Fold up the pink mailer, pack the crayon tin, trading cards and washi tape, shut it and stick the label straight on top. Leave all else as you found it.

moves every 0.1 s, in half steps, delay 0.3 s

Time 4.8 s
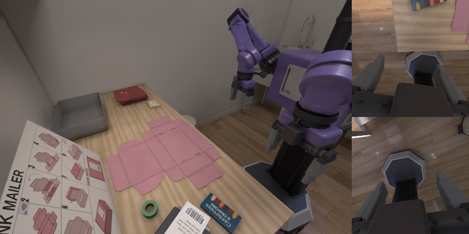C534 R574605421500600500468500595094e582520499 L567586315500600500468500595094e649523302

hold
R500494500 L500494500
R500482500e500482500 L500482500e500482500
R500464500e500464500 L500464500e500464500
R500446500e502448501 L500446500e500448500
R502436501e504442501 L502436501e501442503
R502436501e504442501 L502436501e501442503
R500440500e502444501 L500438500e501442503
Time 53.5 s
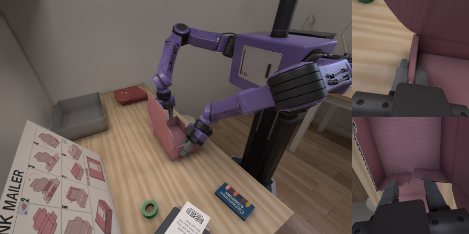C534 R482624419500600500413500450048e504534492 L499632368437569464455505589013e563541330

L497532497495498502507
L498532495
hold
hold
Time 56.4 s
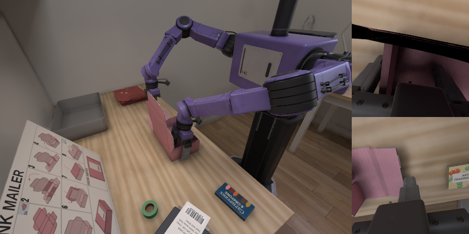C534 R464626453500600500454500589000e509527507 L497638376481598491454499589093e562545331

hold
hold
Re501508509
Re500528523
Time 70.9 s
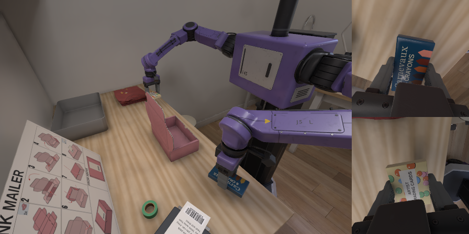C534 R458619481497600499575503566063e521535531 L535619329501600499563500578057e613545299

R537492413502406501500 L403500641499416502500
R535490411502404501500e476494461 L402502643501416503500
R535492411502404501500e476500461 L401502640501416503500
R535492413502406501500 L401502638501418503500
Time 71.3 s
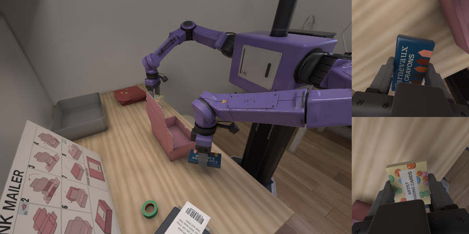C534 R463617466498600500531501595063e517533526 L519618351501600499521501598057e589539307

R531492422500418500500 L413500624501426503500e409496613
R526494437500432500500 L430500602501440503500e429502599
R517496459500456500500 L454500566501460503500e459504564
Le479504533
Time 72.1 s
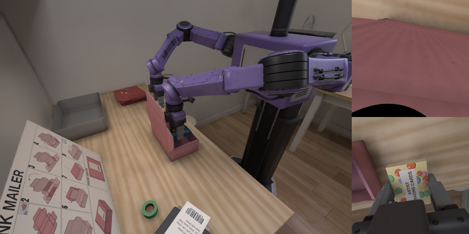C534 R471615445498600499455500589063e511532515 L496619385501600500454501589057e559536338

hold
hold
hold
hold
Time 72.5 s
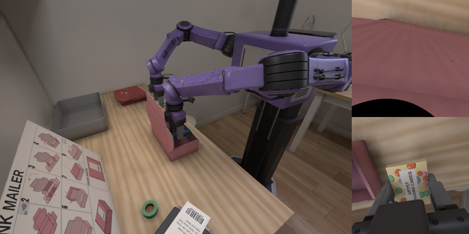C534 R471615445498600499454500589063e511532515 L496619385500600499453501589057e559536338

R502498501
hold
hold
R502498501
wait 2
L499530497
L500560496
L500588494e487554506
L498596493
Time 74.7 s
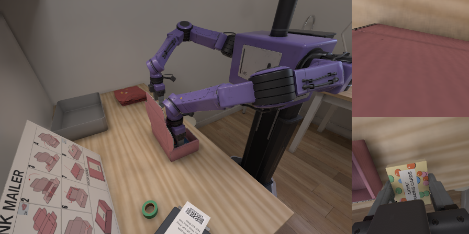C534 R471615445498600499455500589063e511532515 L495634384501600499454501589066e557544339

R511502470 L581454387494500511500e595452399
R523504438 L589472371494500511500e612464394
R536508398 L575482362493500512500e613482403
R546512372 L549488356494500511500e605500418
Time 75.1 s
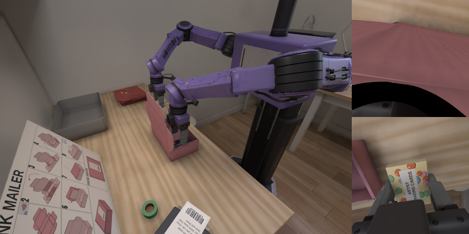C534 R471615445498600499455500589063e511532515 L500618377498600498454501589069e564534330

R552516355 L511494350491500512500e585514438
R555516352 L473498349491500512500e556524459
R550514365 L436506357491500512500e518530481
R541510389 L409512372491500512503e483534500
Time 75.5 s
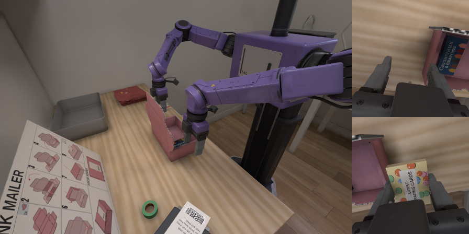C534 R476616432498600500455499589063e507531504 L512614356490599495454500589069e582529314

R527506429 L384520393491500512500e452534520
L368526408491500514500e429546535
R504500489 L366538424493500514500
L381554436493500512500
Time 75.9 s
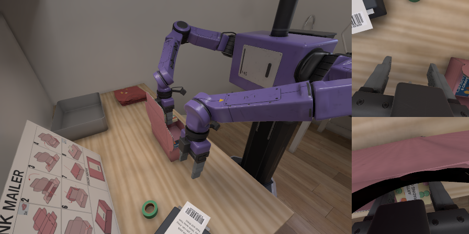C534 R484619410498600500455499589063e505531485 L504614332484598491454500589069e588534309

L412570454494500511500
L447578472
L474558488
L489532496
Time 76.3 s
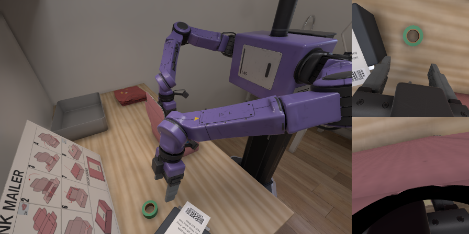C534 R486619405498600499455500589063e505531481 L484620319478597487454501589072e576542316

L496510500
hold
hold
hold
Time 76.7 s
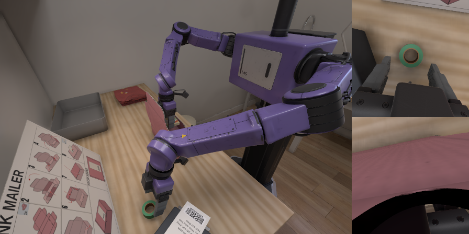C534 R486619405498600499455500589063e505531481 L477630315475596486454501589072e570549321

R500500500
R500516500 L493506495
R500544500 L479520488
R498574499e492538486 L471532485
R496594499e491552479 L476538489
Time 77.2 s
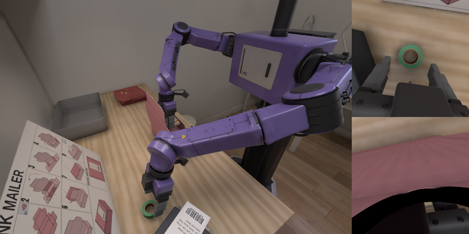C534 R486619405498600499455500589063e505531481 L477630315475596486454501589072e570549321

R496590500e492552482 L489534494
R499570502e495540485 L498526499
R502542501 L503514499499500502460
R502522501 L502506501500500500460
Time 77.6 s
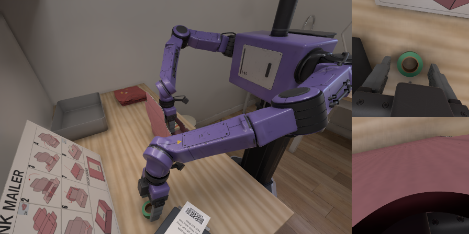C534 R485629405498600500455499589063e504536478 L473634313475596486454501589072e566554325

R500508500 L500502500500500500460
L498500499500500500490
R500502500500500500510 L498500499500500500490
R500502500499500502509 L500500500500500500490
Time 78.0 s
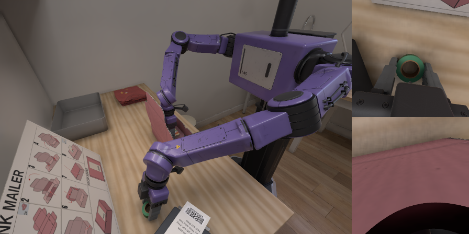C534 R485638405498600499454499589063e503541476 L473638313475596486454501589049e565556326

hold
R500500500
R499482502
R499452502
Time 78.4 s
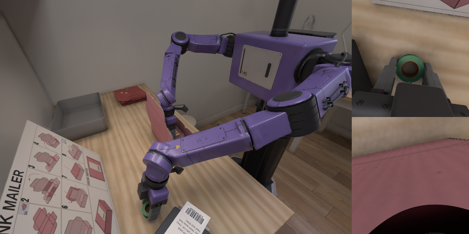C534 R485638405498600499454500589072e503542476 L473638313475596486454501589049e565556326

R499414504500498500500e505454526
R497384507500492500500e508446537
R489378524497474503491
R474392546492452504500
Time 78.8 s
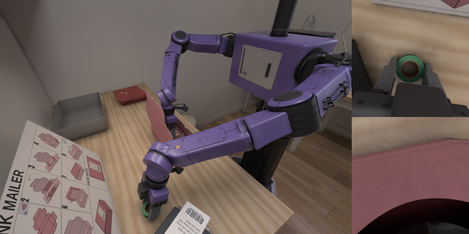C534 R485636405497600499454500589072e503540477 L473638313475596486454501589049e565556326

R460412566489430507485
R451428580486416508500e513506620
R447436585486408510492e518522624
R446440587486406510500e522530617
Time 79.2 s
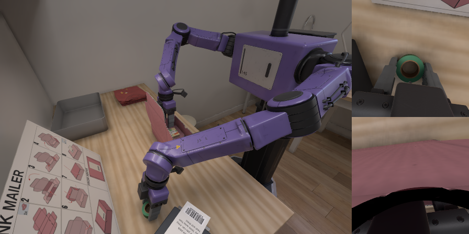C534 R484618408496600496444501583063e504531486 L473638313475596486454501589049e565556326

R446440587485406511492e527530604
R447440585485406511500e530526590
R448440564488408510496e521518557
R447442527491414507500e501514509
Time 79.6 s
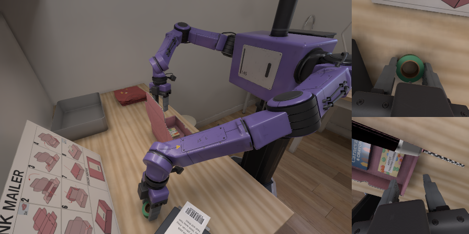C534 R476606421496599486412503547047e507533506 L473638313475596486454501589049e565556326

R449446483493424506500e484500464
R454456446497438503500e471498429
R465468440499458502500e474492426
R480482456500476500500
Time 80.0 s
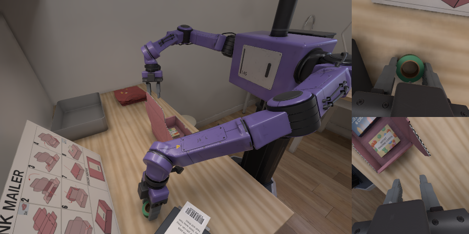C534 R467596433500597477400499497035e511537517 L473638313475596486454501589049e565556326

R492492480
hold
hold
hold
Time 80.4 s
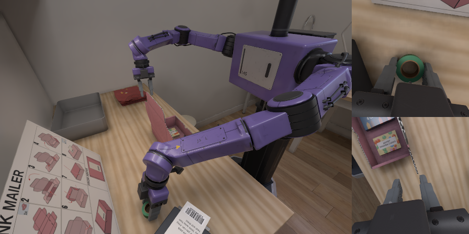C534 R461590425506597476405498468035e507536506 L473638313475596486454501589049e565556326

L500470500
L502438501e511468483
L509402505e526444471
L524390515e538432461
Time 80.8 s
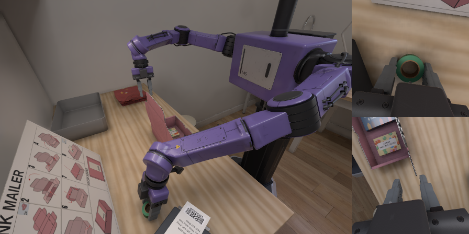C534 R460590424506597476406498467035e506536505 L473638313475596486454501589049e565556326

L557404530e559426445
L591430547e579430436
L618456561
L634472571
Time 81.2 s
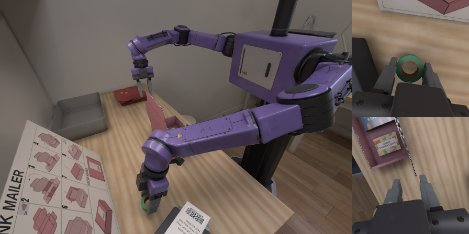C534 R460590424506597476406498467035e506536505 L474625314474596486454501589049e569549322

L634480580e590452454
L628486591e577466465
L608490606
L586496624
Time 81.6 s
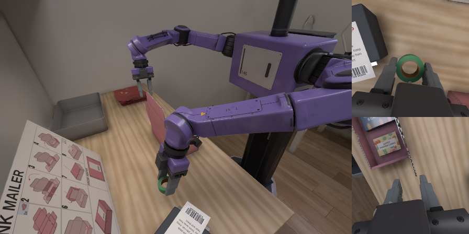C534 R460590424506597476406498467035e506536505 L490615322474595485454501589049e582537312

L560500638
L534504643e445474539
L498510642e417484557
L463516640e397496575
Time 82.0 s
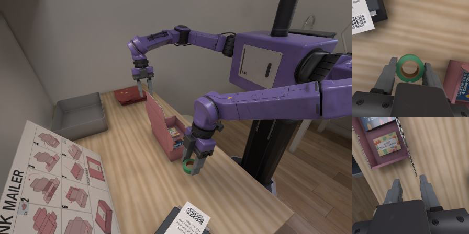C534 R461590424506597476406498467035e506536505 L509613338474595486454501589049e592532308

L435520634e389504591
L423520631e392514601
L426516618e409520596
L438514598e431520581
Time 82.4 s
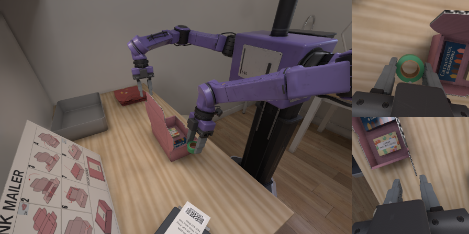C534 R461590424506597476406498467035e506536505 L511614361475596485453502588049e580528316

L459508564
hold
hold
hold
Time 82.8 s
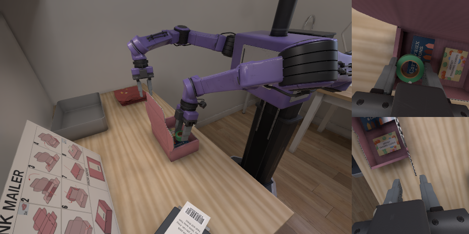C534 R460590424506597476406498467035e506536505 L499617380476596485454502589049e564530332

hold
hold
L500540500
L500574500e485542507
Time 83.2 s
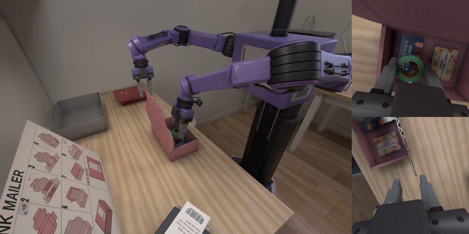C534 R460590424506597476406498467035e506536505 L497618385475596486454501589049e562531335

L501592498
L501580498
L501550498
L502524501502500501510
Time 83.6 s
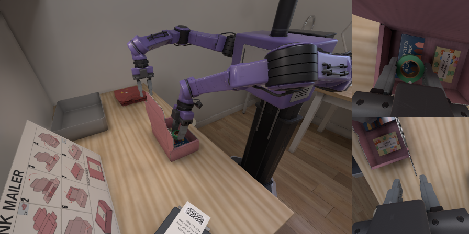C534 R461590424506597476406498467035e506536505 L497623385475596485454501589049e561534336

L502506501501500503509
L502502501500500500500
hold
L500494500
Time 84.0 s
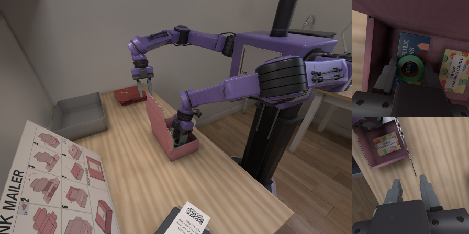C534 R460590424506597476406498467035e506536505 L496633384475596486454501589050e559539337

L500470500
L501440498500502500500e514470486
L504412489501512503497e529458468
L510402474500526504500e546456447
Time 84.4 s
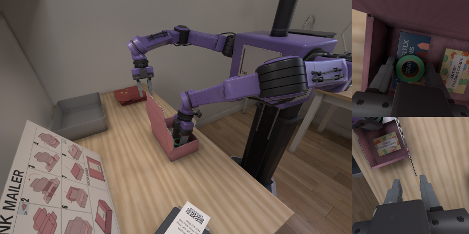C534 R460590424506597476406498467035e506536505 L497633384475596486454501589058e559539337

L519412449502548507500e569468417
L528430429503566510492e593490394
L534446415502580511500e612512382
L538454410501586513495e626526387
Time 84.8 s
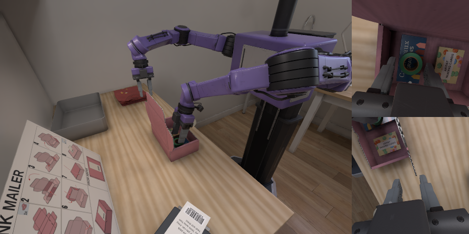C534 R460590424506597476406498467035e506536505 L497622383473595487459500591055e563533333

L541458408501588515500e634536398
L540458410503590516495e637542414
L539458412503590514500e627540434
L534458415501588513500e607536454
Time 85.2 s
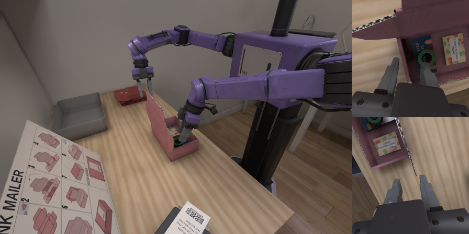C534 R460590424506597476406498467035e506536505 L502611371465594502498498600042e579533315

L507458430502584511500e558528477
L472458449501578509500e503516497
L441462476502566505500e452508514
L427468494501552503500e429502525
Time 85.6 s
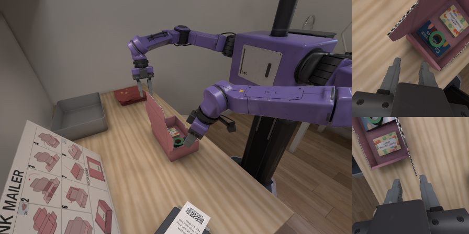C534 R461590424506597476406498467035e506536505 L508604356463590522547498588037e600540303

L443480504e438504522
L469488503500516500500e465500515
hold
hold
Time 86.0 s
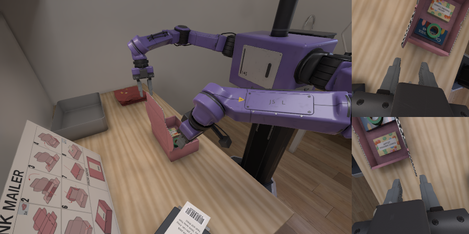C534 R460590424506597476406498467035e506536505 L502598350471589536577500563037e597542303

L500500500
hold
R496508499500498500500 L495508502500502500500
R494522493501494496500 L487520506501506496500
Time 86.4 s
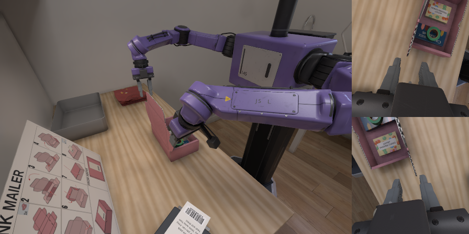C534 R461590424506597476406498467035e506536505 L498596350474589538582500558037e593542305

R493538489503488497497 L481534510501512496495
R493550485503484497500 L475546514501516496500
R496554483501482498494 L477550517503518499489
R499550487500484500500 L481546516502516501500
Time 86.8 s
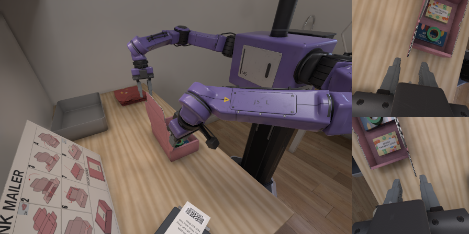C534 R460591424506597476406498466035e506537504 L497597351474589538582499557037e592542306

R500536489500488500500 L487534512500512500500
R500520494
L499508504
hold
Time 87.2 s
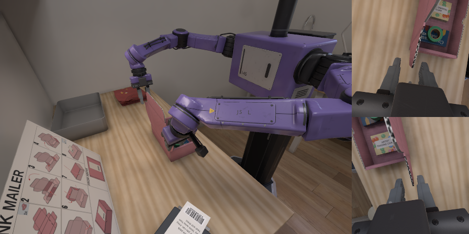C534 R459599421510597478409500458026e504540500 L494605353480589542587497549037e585546309

hold
R502500501 L500500500
R502500501499500502474 L500500500500500500474
hold
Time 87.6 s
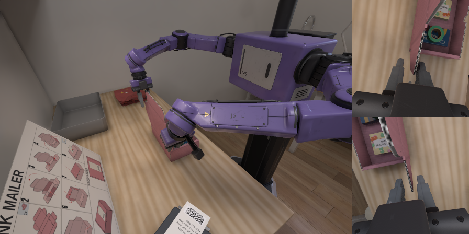C534 R459602420511597479411500455026e504541499 L493607354481589542589497546026e584547310

hold
hold
hold
hold
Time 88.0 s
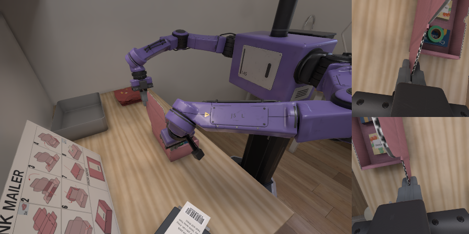C534 R459601420510597478411499455002e504541499 L493607354481589542589497546006e584547310

R504502501500516500500 L505500504500486500500
R511502504500532500500e504498523 L510500508499468502500e529494485
R519502507500552500500 L517498513499448502500
R523502507500564500500 L521498518500436500500
R526502503500572500500 L521498523498428499500
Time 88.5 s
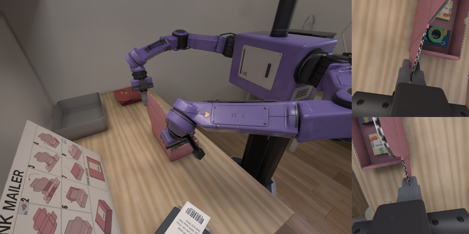C534 R459602421510597478410500456002e504541499 L493607354480589541588497547006e584546309

R530502500500578500500e512478530 L520500527498424499500e518460496
R530502499500580500500 L518500532498422499500
R532502495500580500500 L515500535498422499500
R531502490500578500500 L512498536497422501500e474452524
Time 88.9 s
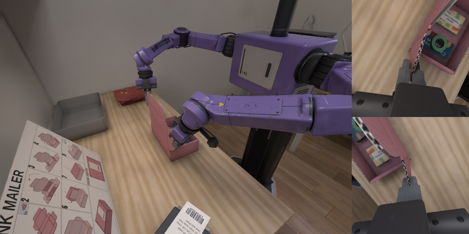C534 R463602422501597476400499492002e506539505 L496607357466589530564498577006e590543306

R532504488498578499500 L508500537497422503500e462452533
R531504486497578503500 L506500536498420506500e450458543
R532506484496580505500 L503502537497420509500e443456551
R530506483493578506500 L499502536496422511500
